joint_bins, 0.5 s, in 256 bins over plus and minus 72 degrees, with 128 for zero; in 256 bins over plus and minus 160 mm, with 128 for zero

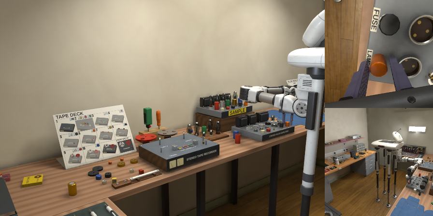R joints -9 95 91 113 -94 -87 143, 547 -335 75, 0 0 -100, 92 38 0, 35. Torso joints 604. Base. Camera -560 1444 610, 81 -55 -21, -57 -82 -3

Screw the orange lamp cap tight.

128 130 130 128 127 130 29 81 129 128 128 128
